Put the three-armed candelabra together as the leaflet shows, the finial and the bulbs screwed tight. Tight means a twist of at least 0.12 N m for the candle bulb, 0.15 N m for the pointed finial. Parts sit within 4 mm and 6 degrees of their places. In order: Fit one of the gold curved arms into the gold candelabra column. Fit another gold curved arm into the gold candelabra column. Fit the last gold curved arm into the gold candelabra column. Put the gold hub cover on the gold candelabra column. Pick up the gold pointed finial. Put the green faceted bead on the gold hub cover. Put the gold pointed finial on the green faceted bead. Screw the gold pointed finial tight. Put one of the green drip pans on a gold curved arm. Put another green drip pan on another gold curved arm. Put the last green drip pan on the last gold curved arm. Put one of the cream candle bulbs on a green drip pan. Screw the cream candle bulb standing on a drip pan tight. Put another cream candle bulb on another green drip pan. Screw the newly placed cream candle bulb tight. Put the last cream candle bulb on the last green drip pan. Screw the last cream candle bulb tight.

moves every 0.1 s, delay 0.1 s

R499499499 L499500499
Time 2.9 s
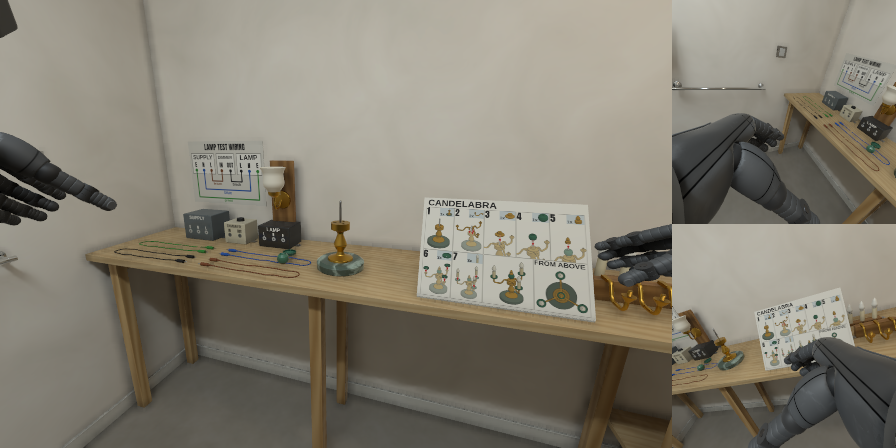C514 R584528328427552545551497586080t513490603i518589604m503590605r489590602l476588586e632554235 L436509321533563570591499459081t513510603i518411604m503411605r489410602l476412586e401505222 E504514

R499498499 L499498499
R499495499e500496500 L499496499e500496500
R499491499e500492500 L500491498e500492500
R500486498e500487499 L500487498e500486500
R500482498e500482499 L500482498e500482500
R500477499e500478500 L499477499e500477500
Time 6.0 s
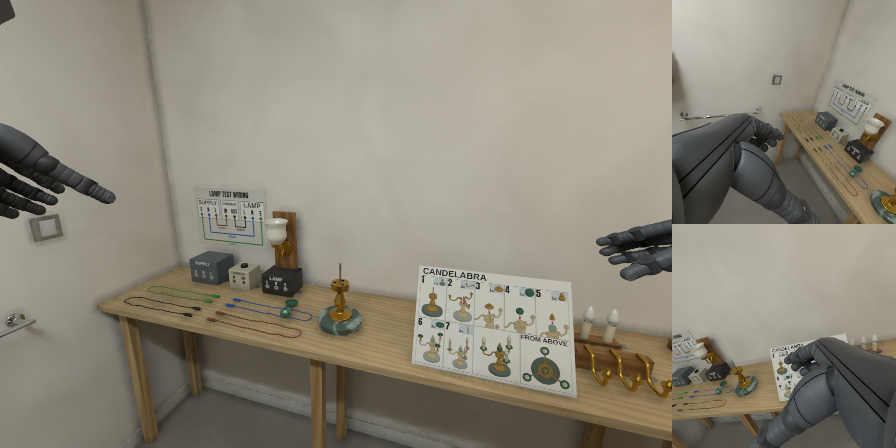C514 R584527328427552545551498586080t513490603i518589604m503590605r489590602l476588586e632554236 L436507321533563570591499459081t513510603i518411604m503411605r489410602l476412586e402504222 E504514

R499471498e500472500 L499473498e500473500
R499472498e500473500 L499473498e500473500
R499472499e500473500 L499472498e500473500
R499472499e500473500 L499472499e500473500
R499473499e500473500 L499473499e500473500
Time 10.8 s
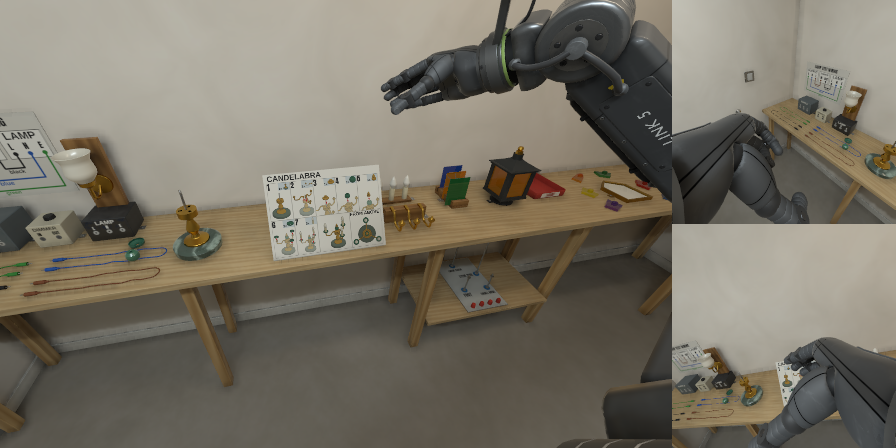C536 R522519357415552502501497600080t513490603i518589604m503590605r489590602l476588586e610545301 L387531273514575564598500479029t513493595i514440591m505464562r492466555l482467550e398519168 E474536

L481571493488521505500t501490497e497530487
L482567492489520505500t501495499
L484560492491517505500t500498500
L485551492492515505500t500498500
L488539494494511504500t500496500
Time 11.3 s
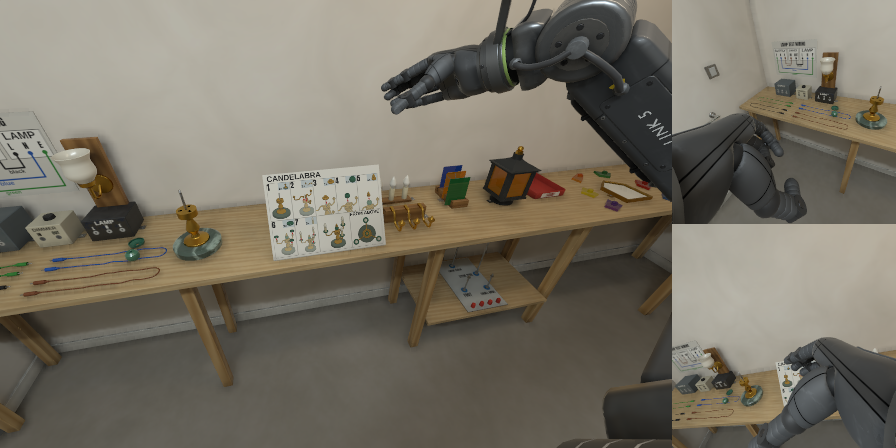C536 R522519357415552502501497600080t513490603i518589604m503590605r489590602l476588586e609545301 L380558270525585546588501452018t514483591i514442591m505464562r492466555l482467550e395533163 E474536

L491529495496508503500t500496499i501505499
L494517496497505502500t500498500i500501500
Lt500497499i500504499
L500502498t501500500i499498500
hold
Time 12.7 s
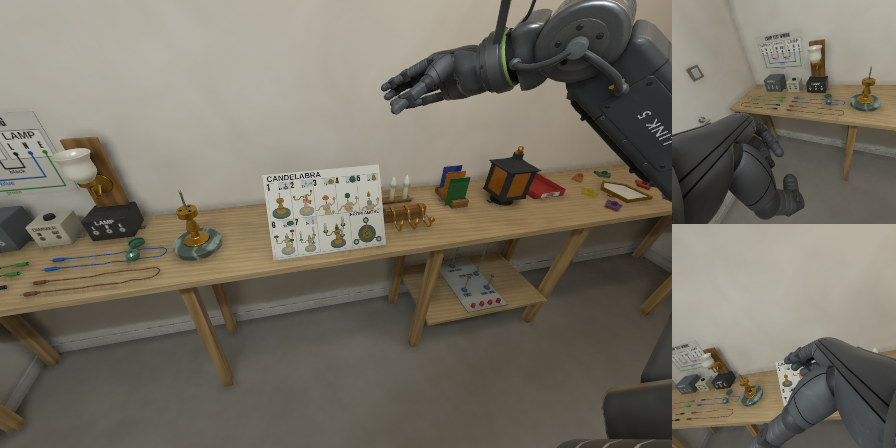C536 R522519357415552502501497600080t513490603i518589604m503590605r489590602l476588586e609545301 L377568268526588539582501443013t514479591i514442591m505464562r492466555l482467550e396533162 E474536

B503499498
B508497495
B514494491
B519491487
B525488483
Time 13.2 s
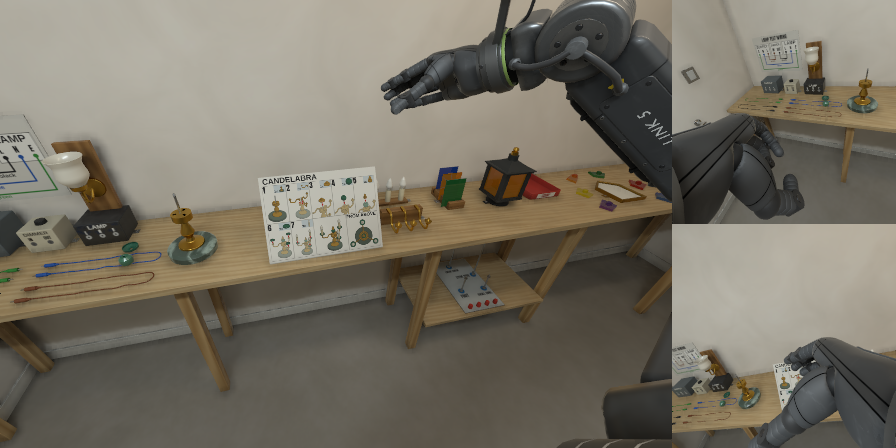C535 R522519357415552503501497600080t513490603i518589604m503590605r489590602l476588586e609545302 L377568268526588540582501443013t514479591i514442591m505464562r492466555l482467550e396533162 E474536

B531486479
B536484475
B540482472
B544480470
L501499500 B548478467
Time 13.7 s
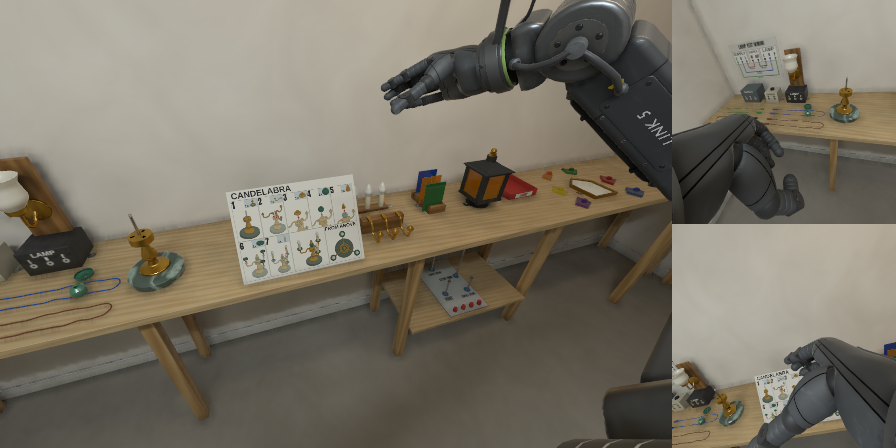C535 R522519357415552503501497600080t513490603i518589604m503590605r489590602l476588586e609545300 L377568268526588539582501443013t514479591i514442591m505464562r492466555l482467550e397533159 E474536

B552476464
B555474462
B558473461
B560472459
B561471458
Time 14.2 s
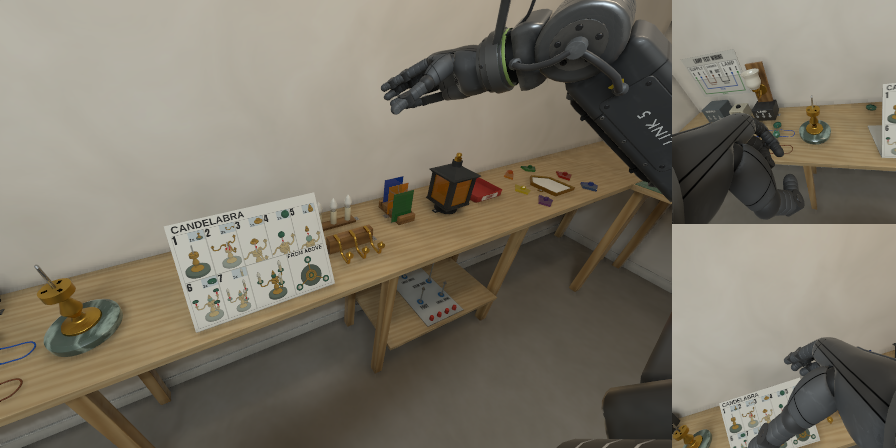C536 R522519357415552502501497600080t513490603i518589604m503590605r489590602l476588586e609545299 L377568268526588539582501443013t514479591i514442591m505464562r492466555l482467550e397533157 E474536

B562470457
B563470456
B564470456
B563470457
B562470457
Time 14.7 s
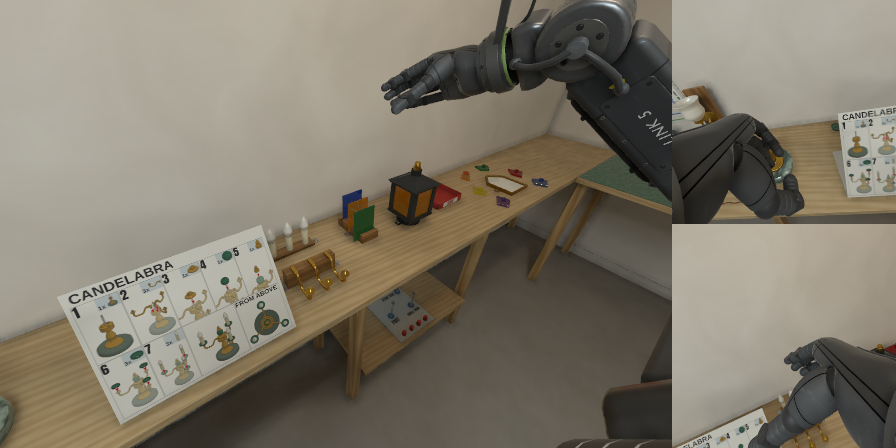C536 R522519357415552502501497600080t513490603i518589604m503590605r489590602l476588586e609545299 L377568268526588539582501443013t514479591i514442591m505464562r492466555l482467550e397533157 E474536

B561471458
B559472460
B556474462
B553475463
B550477465
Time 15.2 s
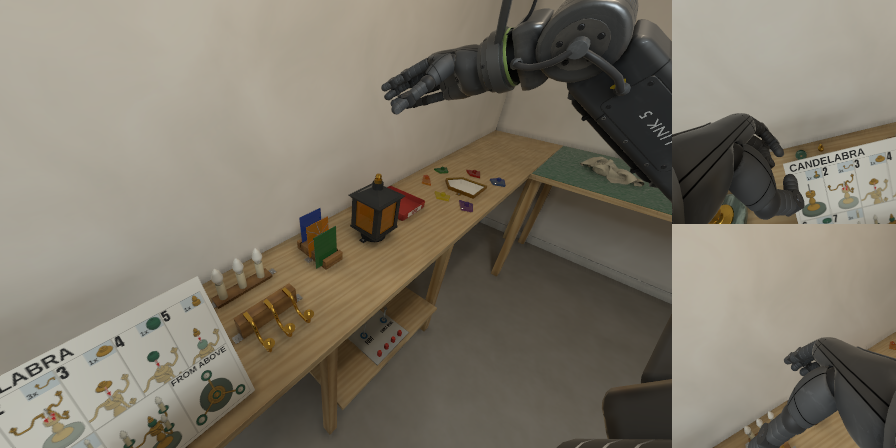C536 R522519357415552502501498600080t513490603i518589604m503590605r489590602l476588586e609545299 L377568268526588539582501443013t514479591i514442591m505464562r492466555l482467550e397533157 E474536

B546479468
B542481471
B538483475
B533485478
B527487481
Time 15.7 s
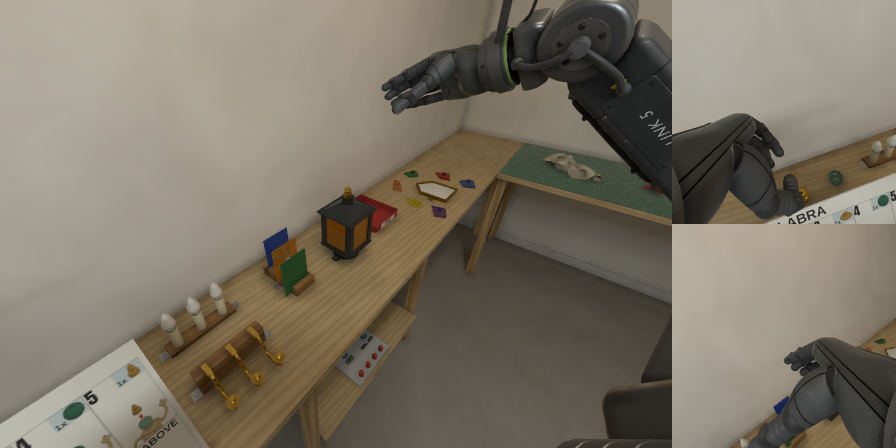C536 R522519356415552502501498600080t513490603i518589604m503590605r489590602l476588586e609545299 L377568268526588539582501443013t514479591i514442591m505464562r492466555l482467550e397533158 E474536

B522490485
B517493489
B511496493
B505498496
hold
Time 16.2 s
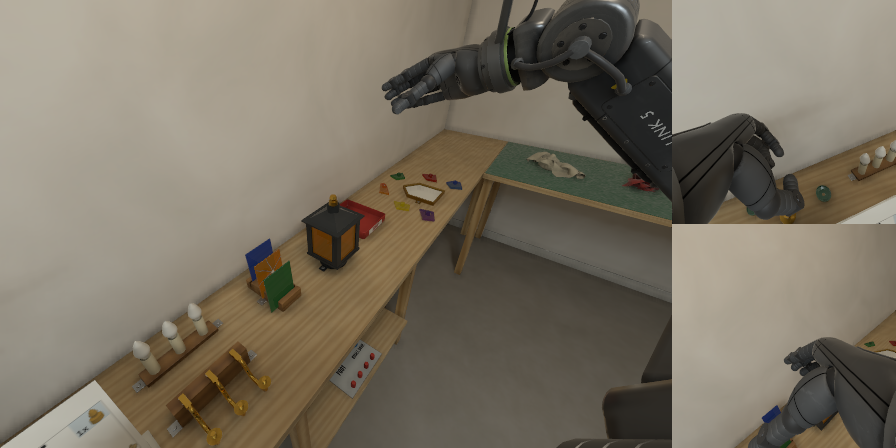C536 R522519356415552502501498600080t513490603i518589604m503590605r489590602l476588586e610545300 L377568267526588539582501443013t514479591i514442591m505464562r492466555l482467550e396533161 E474536

hold
hold
hold
hold
E505502
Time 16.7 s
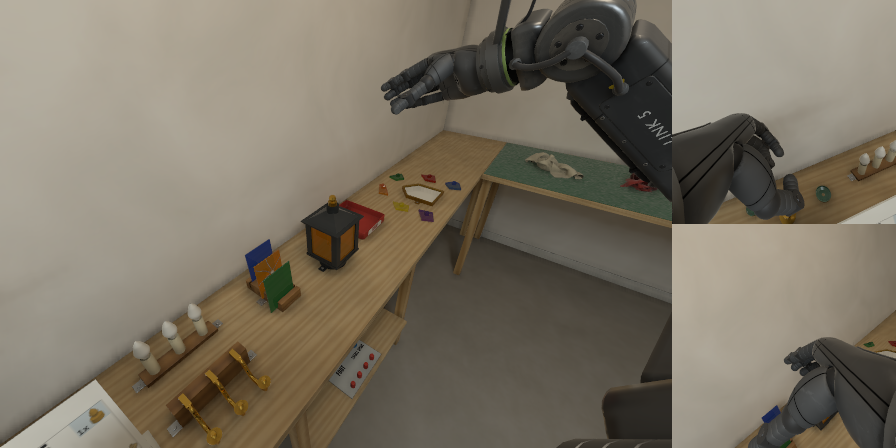C536 R522519357415552502501497600080t513490603i518589604m503590605r489590602l476588586e609545301 L377568268526588539582501443013t514479591i514442591m505464562r492466555l482467550e396533162 E474536

E525510
E556523
E590538
E618550
E632556
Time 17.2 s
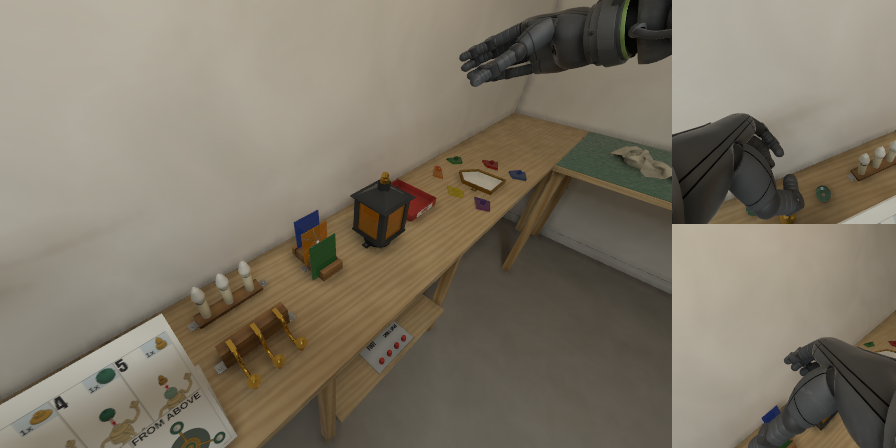C541 R553517350418552523526497597080t513490603i518589604m503590605r489590602l476588586e624543274 L391566299535588532566501425013t514479591i514442591m505464562r492466555l482467550e383531192 E488542

E631555
E614548
E583535
hold
hold
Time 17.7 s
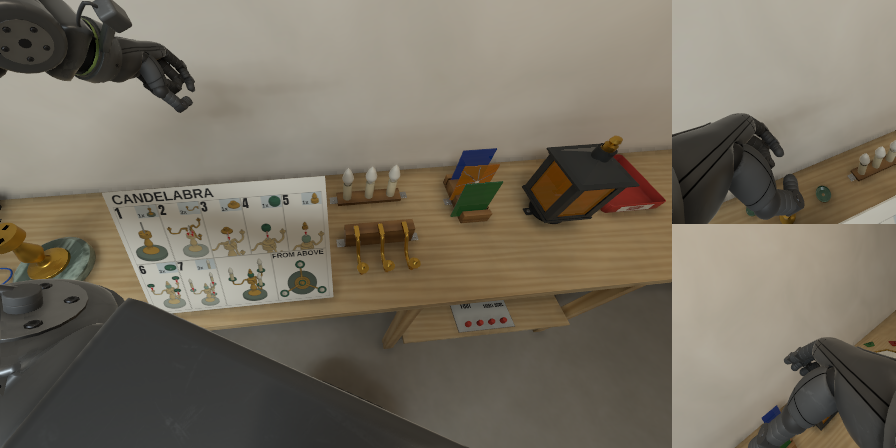C555 R611512307444552564574497567080t513490603i518589604m503590605r489590602l476588586e629538205 L447561353546588508514501401013t514479591i514442591m505464562r492466555l482467550e382526267 E521555

hold
hold
hold
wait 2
L505496498500503502500
L512492497501507504500
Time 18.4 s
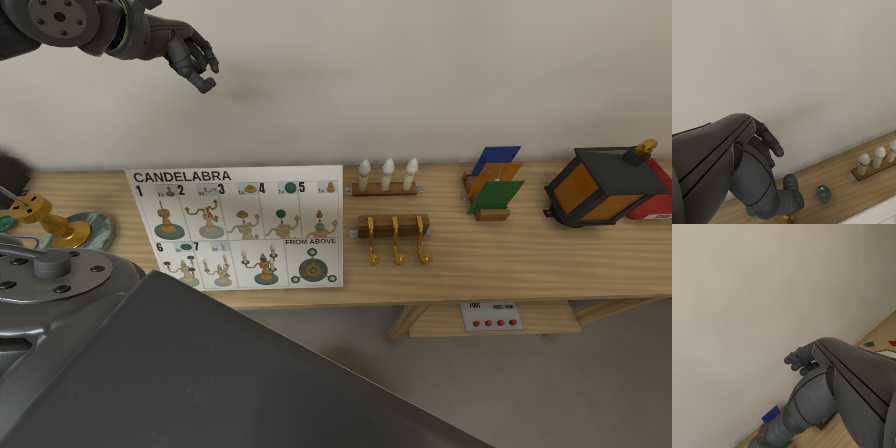C557 R616512299449552568579497561080t513490603i518589604m503590605r489590602l476588586e627538196 L456560357547588504507501400013t514479591i514442591m505464562r492466555l482467550e385526276 E526557

L522488494501513507500
L531485490502518510500
L540483482503523513500
L544483476505526514500
L539487475505523512500e524556558
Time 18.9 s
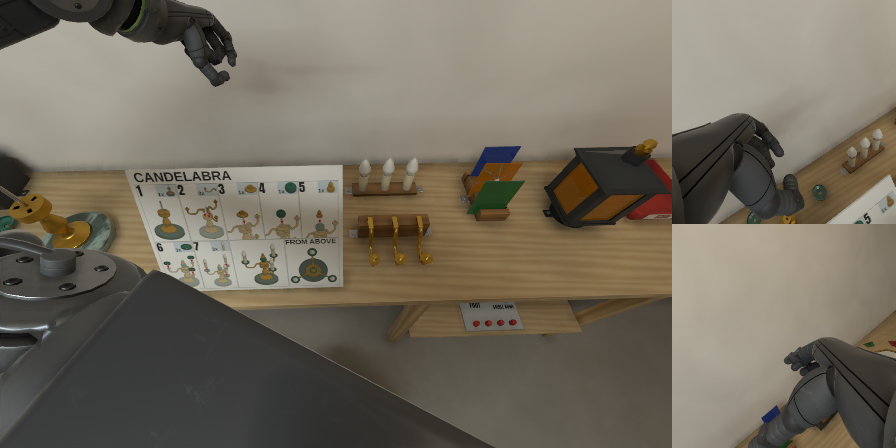C557 R616512299449552568579497561080t513490603i518589604m503590605r489590602l476588586e627538196 L465556355537593498489503401013t514479591i514442591m505464562r492466555l482467550e387532287 E526557

Re499499499 L531491477505519509500e522539545
Re499499499 L524494479504515507500e518516529
L522495480503514507500
L523495479504514507500e515494520
L533497475505518509500e519487524
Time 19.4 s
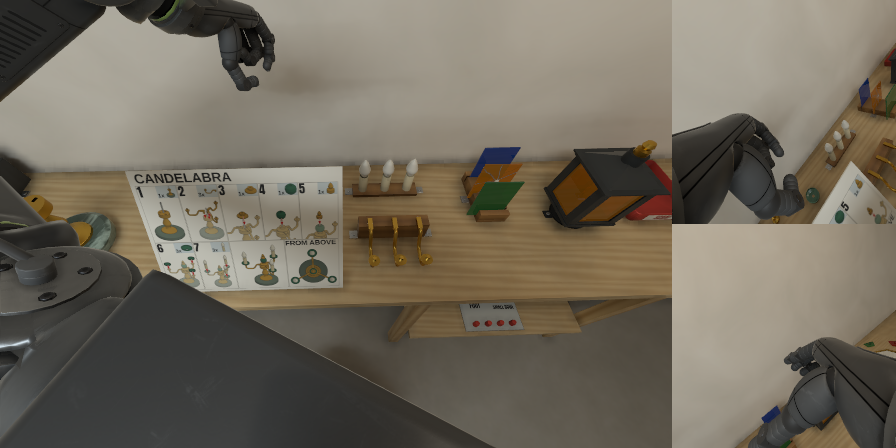C557 R616513299449552568579497561080t513490603i518589604m503590605r489590602l476588586e627538195 L477553346524597496464505407013t514479591i514442591m505464562r492466555l482467550e394546303 E526557

L545501471508523511500e526476528
L557506473510528513500e534469534
L564513479512530513500e544468537
L568520488513529512500e550469537
L570527497513528510500e555477536
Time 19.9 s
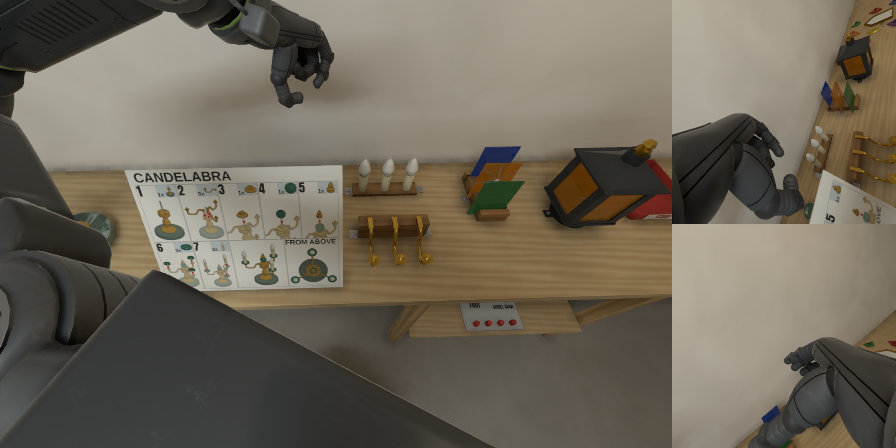C557 R616512299449552568579497561080t513490603i518589604m503590605r489590602l476588586e627538196 L493554337509600501438506422013t514479591i514442591m505464562r492466555l482467550e406536316 E526557

L570531506513527508500
L569535512513526506500
L565540514512524505500
L561544514512522504500
L554549512511520503500
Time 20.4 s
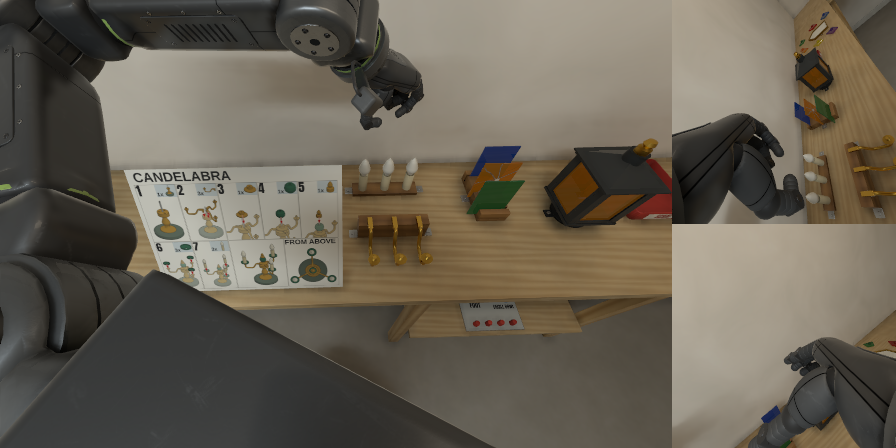C557 R616512299449552568579497561080t513490603i518589604m503590605r489590602l476588586e627538196 L523566339497598518411506455013t514479591i514442591m505464562r492466555l482467550e428531330 E526557

L547554509510518502500
L538559506508515501500
L530561503507513500500
L522563501506511499500
L516564499506510499500
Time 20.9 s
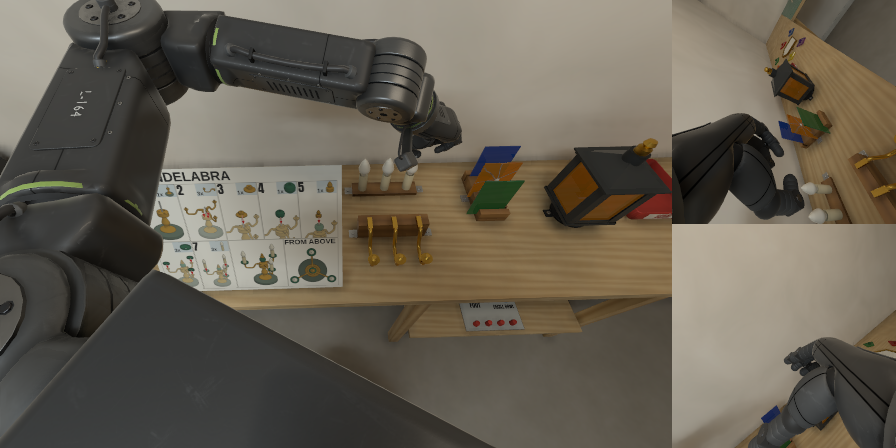C557 R616512299449552568579497561080t513490603i518589604m503590605r489590602l476588586e626538196 L542588344498595532402505479013t514479591i514442591m505464562r492466555l482467550e445541336 E526557

L513564498505509499500
L511564497505508499500
L511564497504507499500e513537497
L510563496504507499500
L509558496503507499500
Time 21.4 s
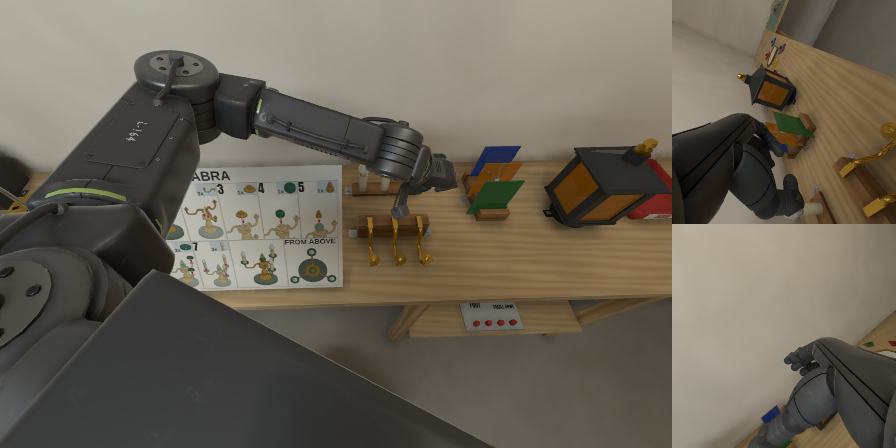C557 R616512299449552568579497561080t513490603i518589604m503590605r489590602l476588586e626538196 L548613344502592538401506491013t514479591i514442591m505464562r492466555l482467550e452556336 E526557

L508552497503506499500
L506542497503505499500
L504531498
L501519498
L500509499
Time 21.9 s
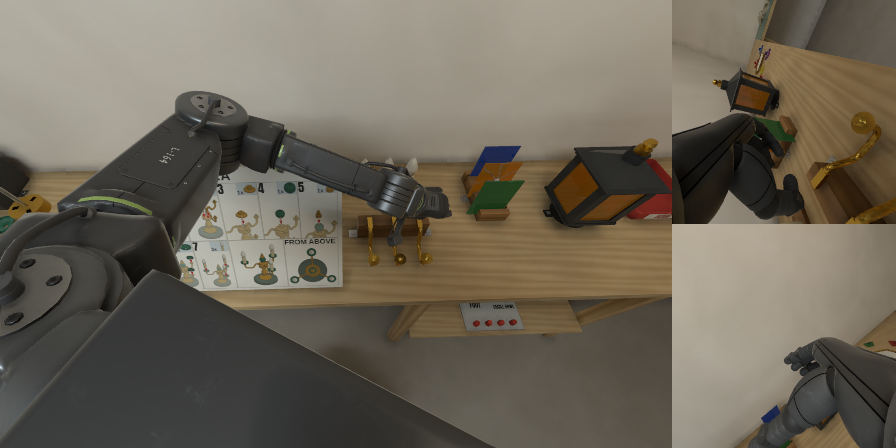C557 R616512299449552568579497561080t513490603i518589604m503590605r489590602l476588586e626538196 L552633343505590542400506500013t514479591i514442591m505464562r492466555l482467550e457568334 E526557

hold
L499501499500500500500
hold
hold
hold
L498499500
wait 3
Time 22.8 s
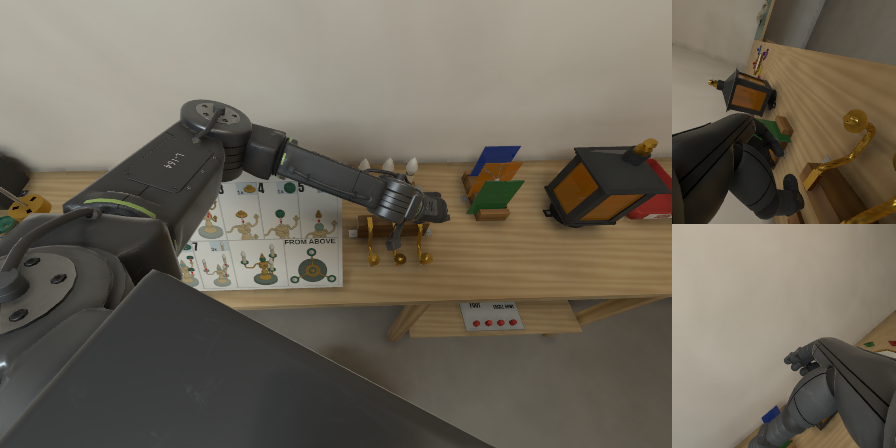C557 R616512299449552568579497561080t513490603i518589604m503590605r489590602l476588586e626538196 L552635343506590542400506500013t514479591i514442591m505464562r492466555l482467550e457570333 E526557

L499505501501500499500
L500512502502500499500
L502520504503499499500
L503525506504499499500
L503526508504499499500e508517493
L501525509e508515493
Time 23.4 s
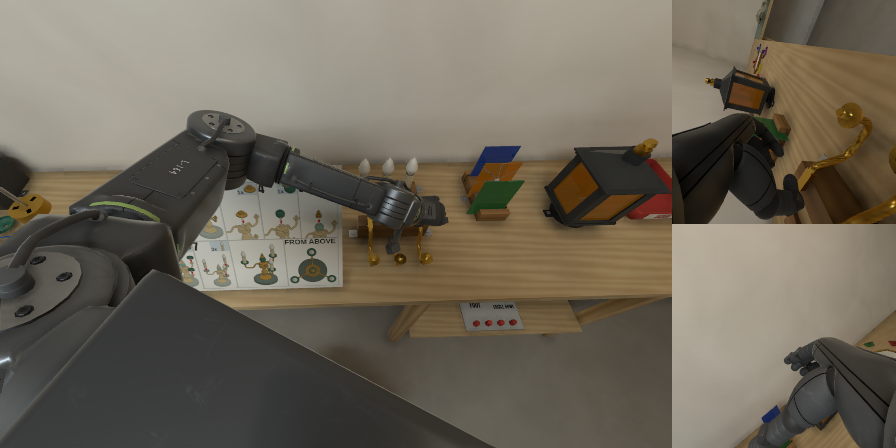C557 R616512299449552568579497561080t513490603i518589604m503590605r489590602l476588586e626538196 L553640345506589545400507500013t514479591i514442591m505464562r492466555l482467550e458574332 E526557

L501522509e507512494
L500518508501500499500e506510495
L500515507
L500511506
L499507504
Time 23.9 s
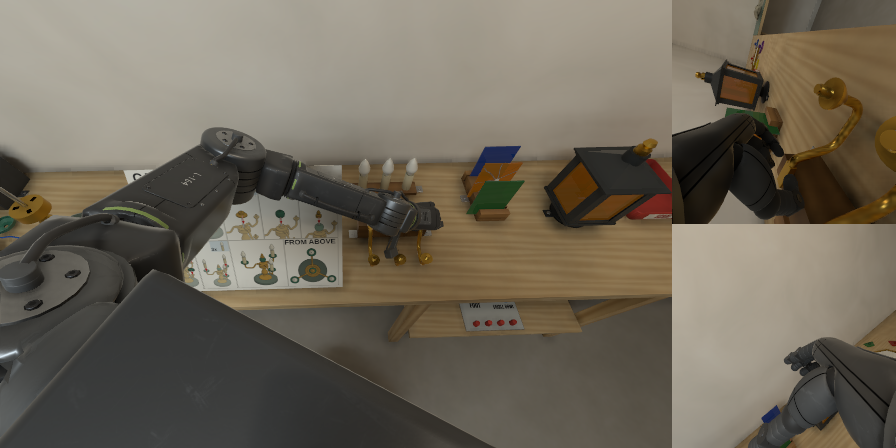C557 R616512299449552568579497561080t513490603i518589604m503590605r489590602l476588586e626538196 L554649348507588547400508499013t514479591i514442591m505464562r492466555l482467550e461579329 E526557

hold
hold
hold
L499500499t500497500i500502501
Lt501495500i501504501
Li501505501
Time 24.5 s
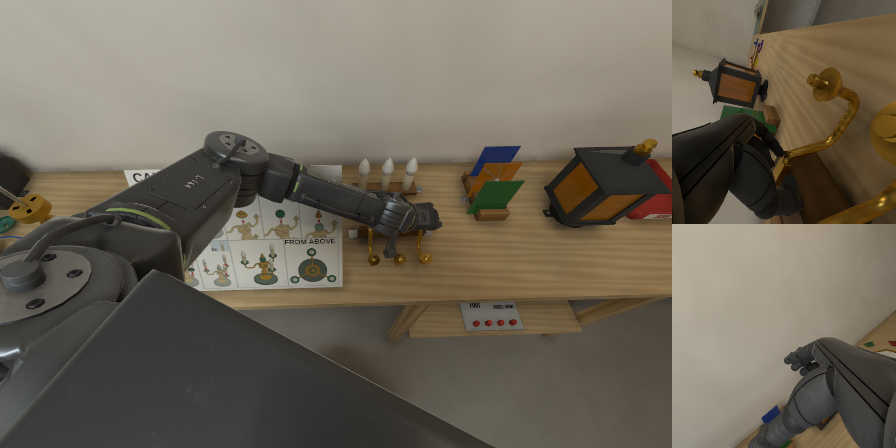C557 R616512299449552568579497561080t513490603i518589604m503590605r489590602l476588586e626538196 L554651350507588547400508499013t514478591i514443591m505464562r492466555l482467550e461580329 E526557

L499500499i501505500
L499500499i500506500
Lt500499500i500506500
Lt500498500i501506500
Li500500499
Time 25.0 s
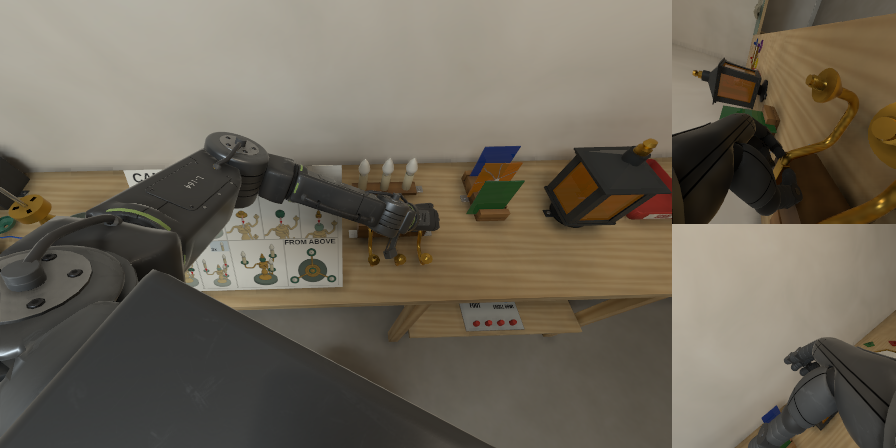C557 R616512299449552568579497561080t513490603i518589604m503590605r489590602l476588586e626538196 L554652349507588547400508499004t515473591i515450593m505464562r492466555l482467550e461580329 E526557

Lt500497500
Lt500495497i501509495r500500499
Lt501488493i503516491m500500498r500500498l500500498
Lt502483489i505520487m500500497r500500497l501500498
hold
Li504519487m500500497r500500498l501499498
Lr500500498l500500498
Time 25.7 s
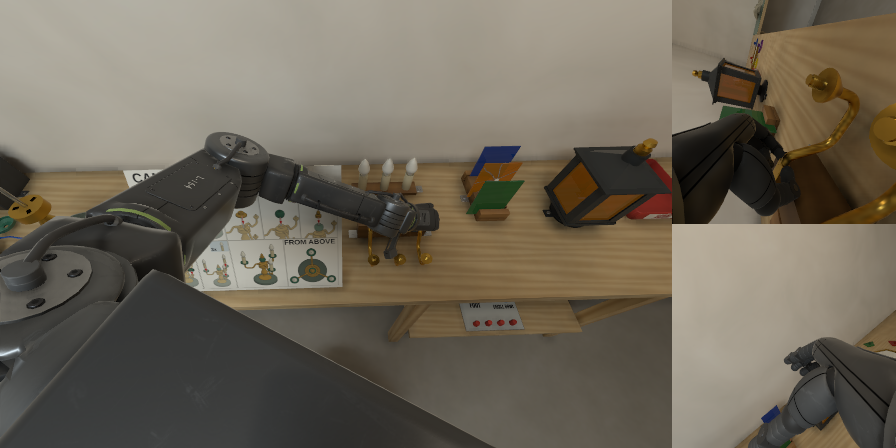C557 R616512299449552568579498561080t513490603i518589604m503590605r489590602l476588586e626538196 L554652349507588547400508500000t515470590i515451592m505464559r492466552l482467547e461580329 E526557

Lm500500497r500500498l500500498
Li504520486r500500498l500500498
hold
Lm500500498r500501506
Lr499500507
Lr499500507
Lr499499507
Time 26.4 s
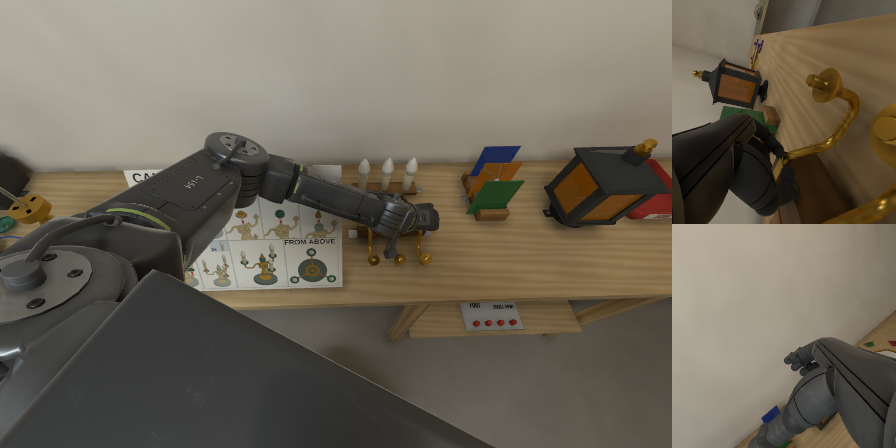C557 R616512299449552568579497561080t513490603i518589604m503590605r489590602l476588586e626538196 L554652349507588547400508500000t515470590i516452592m505464555r492467556l482466545e461580329 E526557

Lr499498508
Lr500498508
Lr500497508
Lr500496508
hold
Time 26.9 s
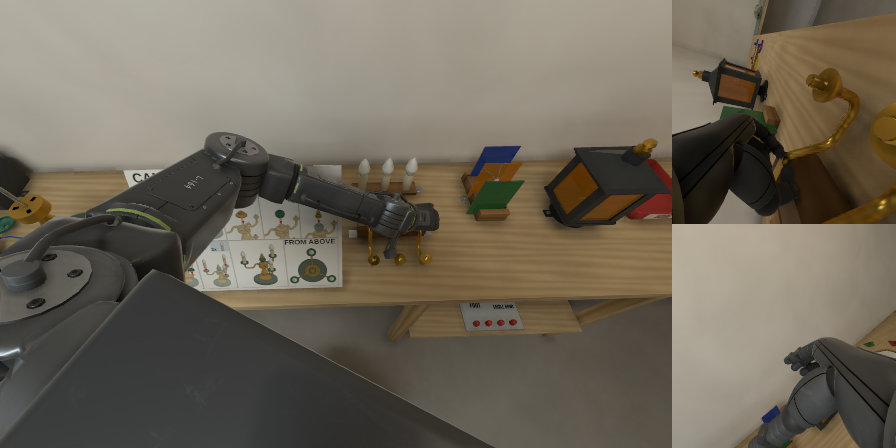C557 R616512299449552568579497561080t513490603i518589604m503590605r489590602l476588586e626538196 L554652349507588547400508500000t515470590i516452592m505464554r491465567l482466545e461580329 E526557

hold
Lr501506500
Lr501506500
Lr501506500
Lr500504501
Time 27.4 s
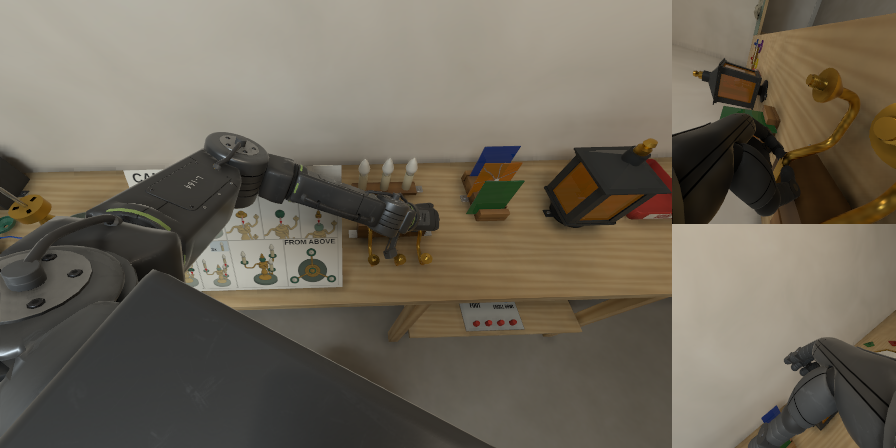C557 R616512299449552568579497561080t513490603i518589604m503590605r489590602l476588586e626538196 L554652349507588547400508500000t515470590i516452592m505464554r492467572l482466545e461580329 E526557

Lr500503502
Lr500502503
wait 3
Lr500500504
hold
Lr500500504
Lr500499504
Lr500499504
Lr500499504
hold
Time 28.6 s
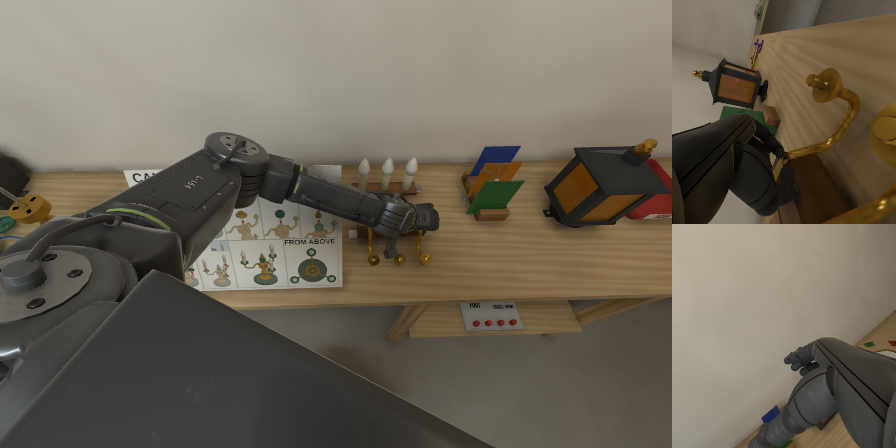C557 R616512299449552568579497561080t513490603i518589604m503590605r489590602l476588586e626538196 L554652349507588547400508500000t515470590i516452592m505464554r492470583l482466545e461580329 E526557

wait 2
L498495499
L498491499
L498486499
L498483499
L498479500
L498476500
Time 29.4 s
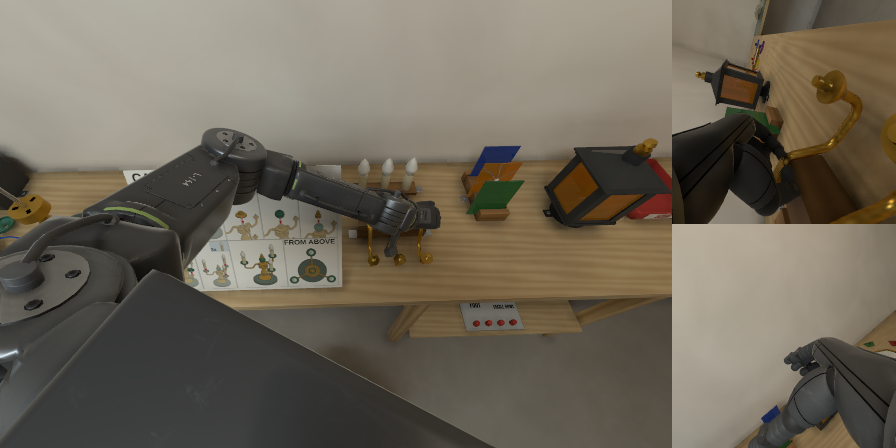C557 R616512299449552568579498561080t513490603i518589604m503590605r489590602l476588586e626538196 L554649349507588547400508500000t515470590i516452593m505464554r492470584l482466545e460578329 E526557

L498475500r500499503
L499477500i502512493r500499504
L499483499
Lr499498504
Li502513491r499497505
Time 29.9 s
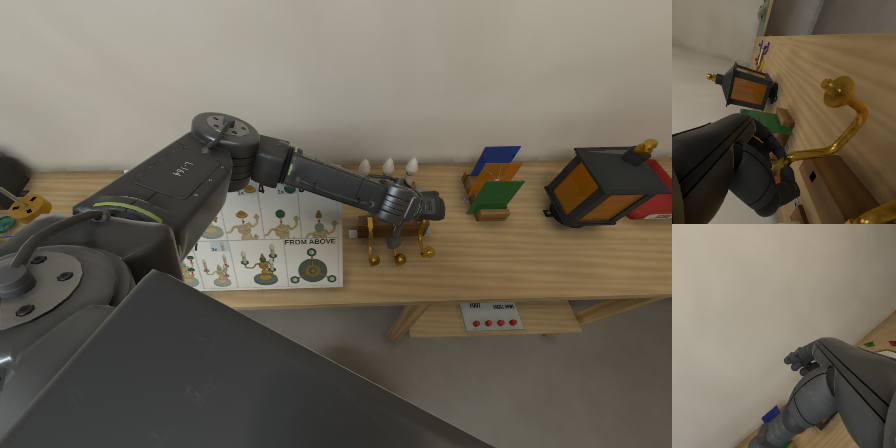C557 R616512299449552568579497561080t513490603i518589604m503590605r489590602l476588586e626538196 L554640349507588548400508500000t515470589i516452593m505464554r492470587l482466545e459573332 E526557

Lt502485491r500496505
Li502511493r500496503
hold
L498495499
L498488499
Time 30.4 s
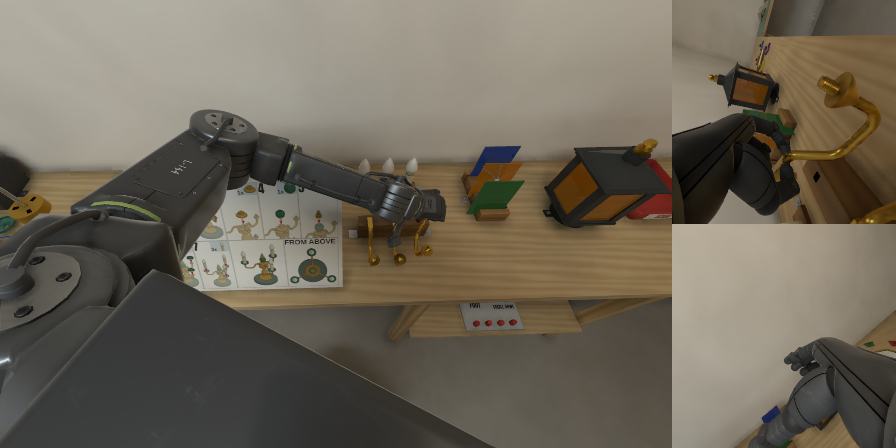C557 R616512299449552568579497561080t513490603i518589604m503590605r489590602l476588586e626538196 L554639349507588547400508499000t516469589i521451594m505464554r491467590l482466545e459573332 E526557

L496477499e497483506
L495466499i494509494r501505495
L493456498r501507493
L493448498t504491495r501506493
L492444498r500500499
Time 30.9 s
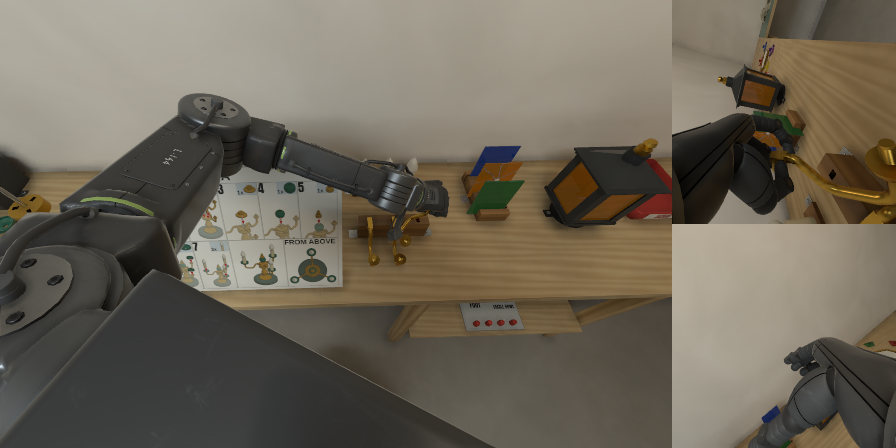C557 R616512299449552568579497561080t513490603i518589604m503590605r489590602l476588586e626538196 L553632349507588548400508499000t513464586i524451594m505464554r491468588l482466545e457566334 E526557

L491442498r500498502e490462506
L489442497t505492496r500497503e486459505
L487442497
L483443496
L480444495
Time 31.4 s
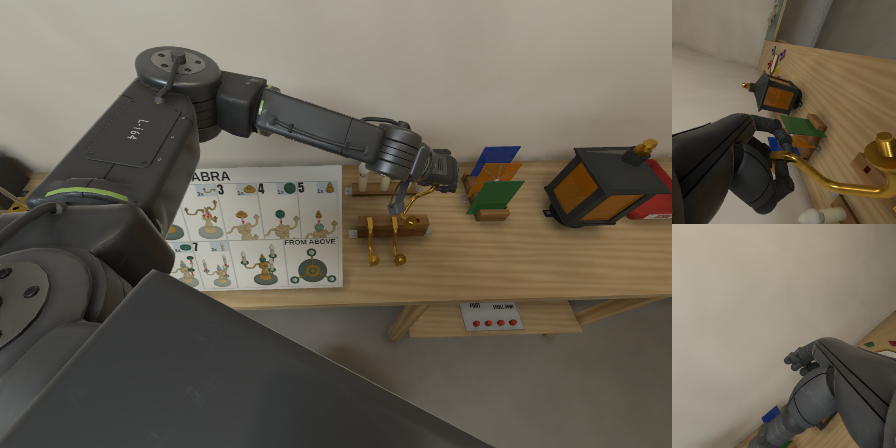C557 R616512299449552568579497561080t513490603i518589604m503590605r489590602l476588586e626538196 L550607348507588548400508500000t513464586i524450594m505464554r492469587l482466545e451552336 E526557

L474446494
L469449493
L463455492
L457461491
L452470489e453485484
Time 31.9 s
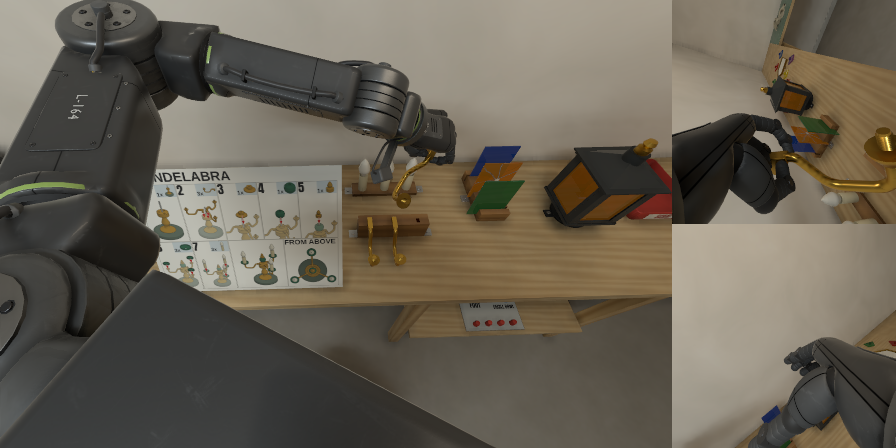C557 R616512299449552568579497561080t513490603i518589604m503590605r489590602l476588586e626538196 L541588346507588548400508500000t514464586i524450594m505464554r492469587l482466545e440540334 E526557

L447482488e449492480
L447494488e449498477
L450504489
L457509490
L467510492
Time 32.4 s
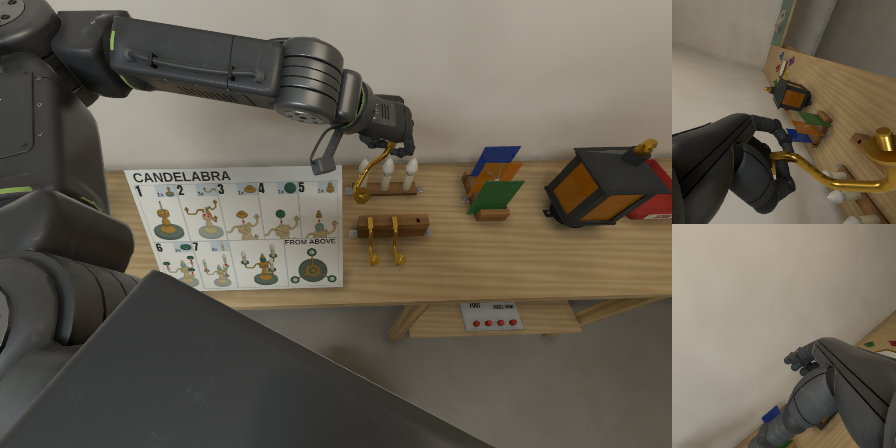C557 R616512299449552568579497561080t513490603i518589604m503590605r489590602l476588586e627538196 L523580342507588548400509500000t514464586i524450594m505464554r492469587l482466545e420537326 E526557

L475506495499498501500
L480497498499495500500
L479486500499490500500
L473475501499486499500
L466467502499482499500
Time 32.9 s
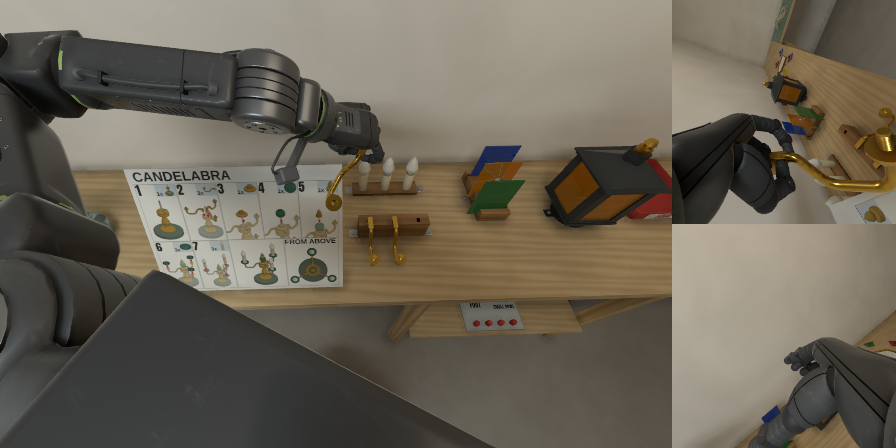C557 R616511299449552568579497561080t513490603i518589604m503590605r489590602l476588586e627538196 L510580340505588547400509495000t514464586i524450594m505464554r492469587l482466545e410539320 E526557

L460463504499479499500
L455463507500476499500
L452465509500475499500
L449468511500475499500
L447472513500475499500
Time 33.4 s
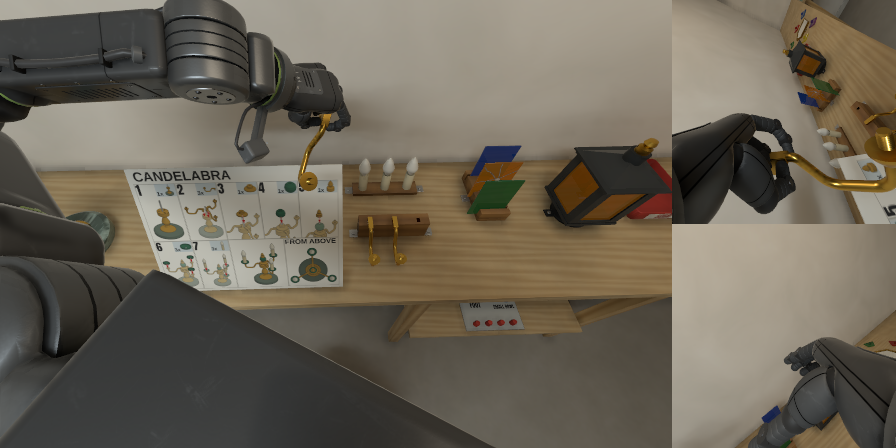C557 R616511299449552568579497561080t513490603i518589604m503590605r489590602l476588586e627538196 L494567342494588547406511467000t514464586i524450594m505464554r492469587l482466545e400538311 E526557

L445477514500475499500
L443481516500476499500
L442485518500476499500
L442489519500477499500
L452492516500481499500
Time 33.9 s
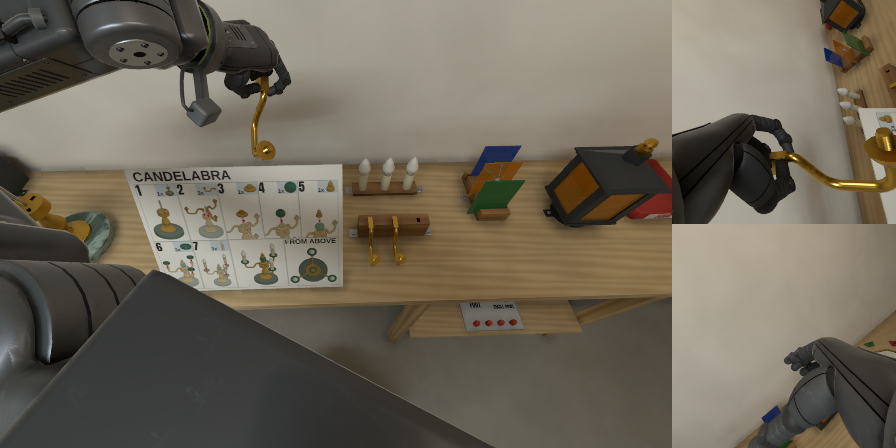C557 R616511299449552568579497561080t513490603i518589604m503590605r489590602l476588586e627538196 L472558348481589542422513438000t514464586i524450594m505464554r492469587l482466545e392542300 E526557

L469495510500487500500
L485497504
hold
hold
hold
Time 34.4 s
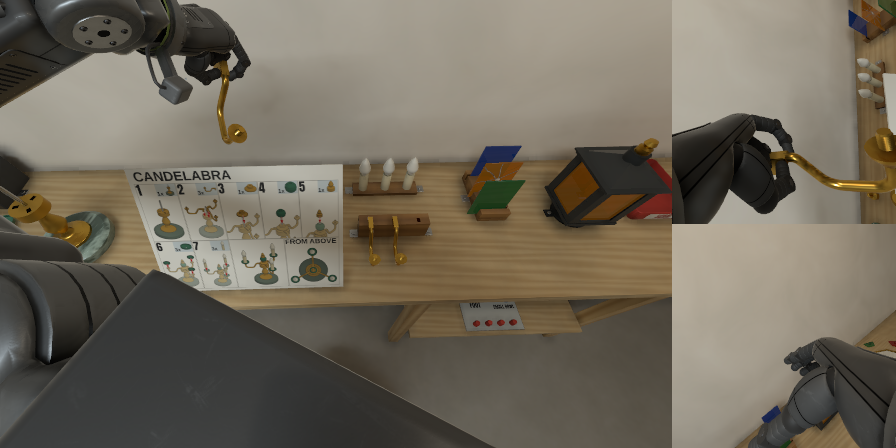C557 R616511299449552568579497561080t513490603i518589604m503590605r489590602l476588586e627538197 L460556352475589538434513426000t514464586i524450594m505464554r492469587l482466545e389545294 E526557

hold
hold
L482497505501493499500e495501491
Re499497498 L464495512501487499500e491498481
Re499497498 L449493517501481498500e489496475
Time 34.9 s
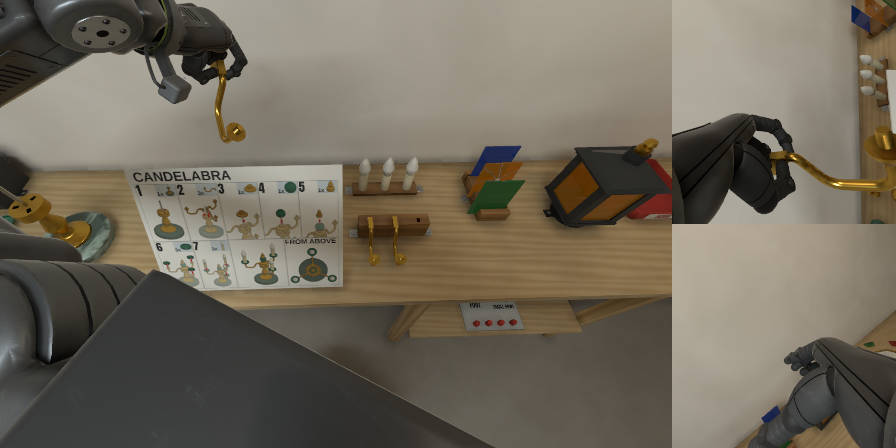C557 R616512299449552568579497561080t513490603i518589604m503590605r489590602l476588586e627538196 L457556353473589538437514424000t514464586i524450594m505464554r492469587l482466545e388545294 E526557

Re499498499 L443493518500479499500e490493475
L441493517501477499500e492492476
L441494516501477499500e493492478
L441495515501476499500e494491480
L441496513501476499500e495489481
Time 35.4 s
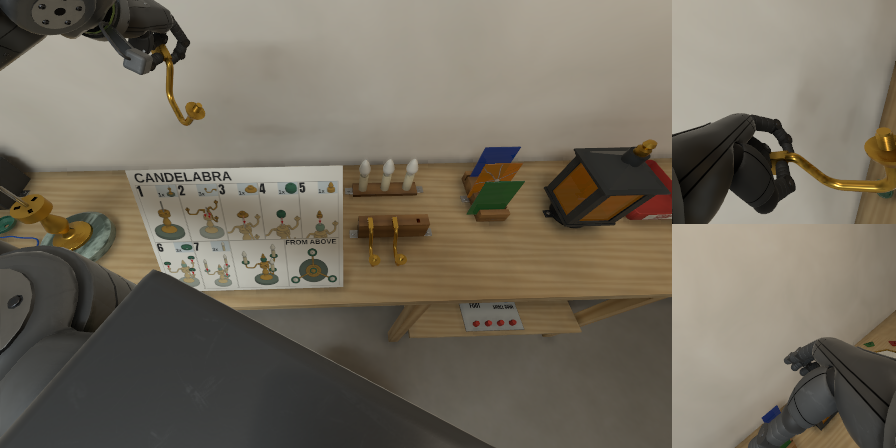C557 R616512299449552568579497561080t513490603i518589604m503590605r489590602l476588586e627538196 L434555360465589529462516409000t514464586i524450594m505464554r492469587l482466545e384543284 E526557

L440499510501475499500e495485479
L439501507502475499500e497478478
L439503505502474500500e498473478
L439504503502474500500e500468478
L439506501502474500500e503464480
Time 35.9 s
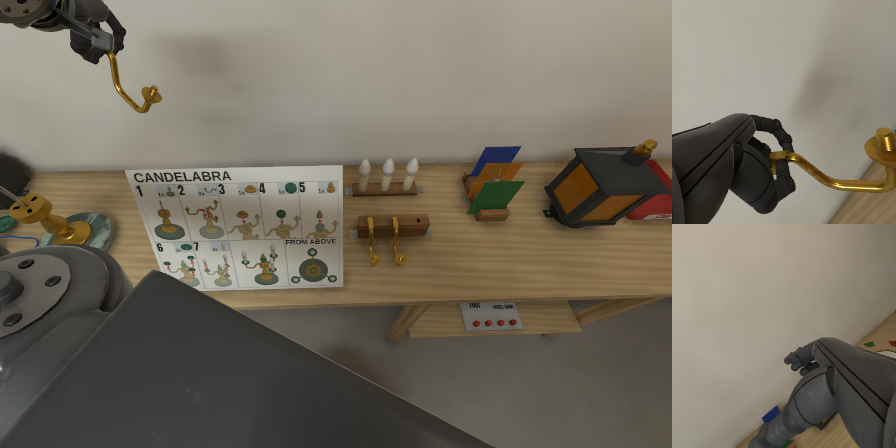C557 R616512299449552568579497561080t513490603i518589604m503590605r489590602l476588586e627538196 L410555364459589517496517402000t514464586i524450594m505464554r492469587l482466545e383537275 E526557

L440508499502474500500e506461483
L440510496502474500500e509459487
L441511494502474500500e509465491
L441512491503473500500e509472496
L441514490503473500500e508479500
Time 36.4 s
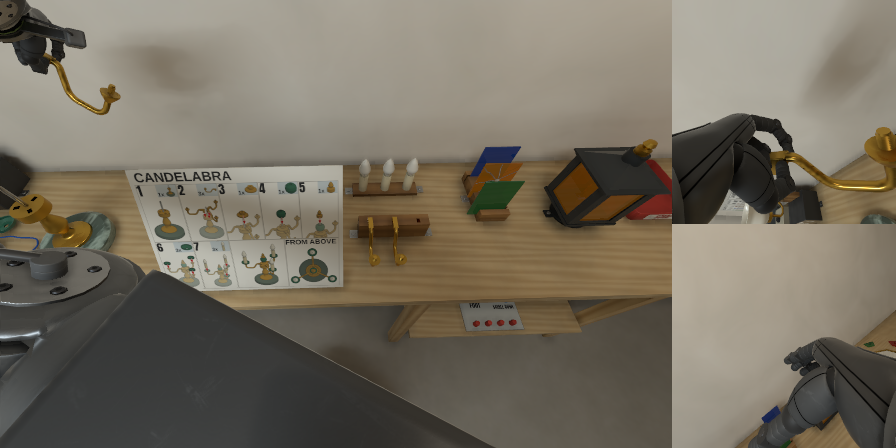C557 R616512299449552568579497561080t513490603i518589604m503590605r489590602l476588586e627538196 L388559363455589505528519406000t514464586i524450594m505464554r492469587l482466545e385522269 E526557

L441515489503473500500e505488504
L441517489502474500500
L443520490502474500500e503498513
L445523491502475500500e504499517
L449527492502476501500
